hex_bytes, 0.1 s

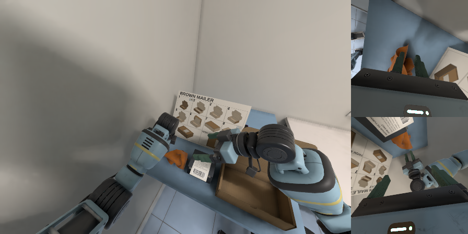R 109 360 276, -62 64 45, -60 -2 -80, 110. L -51 528 398, -11 98 17, 30 -13 95, 27. Base. Camera 1359, 0 63 78, 100 0 0

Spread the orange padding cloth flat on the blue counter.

80080080080080080000081C80183084380C7E2C9A800800800
